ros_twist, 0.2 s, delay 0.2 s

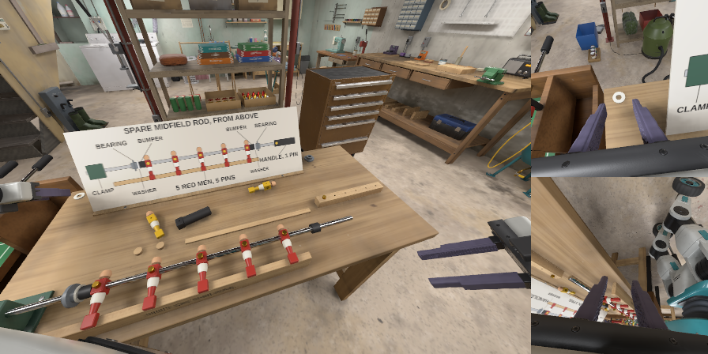R 373 -298 956, 0 71 -70, -100 0 -1, 46. L 396 780 918, 62 32 -71, 47 -88 1, 50. Base. Head 12 42. Camera 152 17 1352, 73 15 -67, 21 -98 0

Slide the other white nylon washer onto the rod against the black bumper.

right_twist: {linear: {x: 0.000, y: 0.000, z: 0.000}, angular: {x: 0.00, y: 0.00, z: 0.00}}
right_gripper: {position: 0.046}
left_twist: {linear: {x: 0.078, y: 0.047, z: -0.023}, angular: {x: 0.00, y: 0.00, z: 0.00}}
left_gripper: {position: 0.050}
cmd_vel: {linear: {x: 0.000, y: 0.000}, angular: {z: 0.00}}
head: {pan: 0.00, tilt: 0.00}
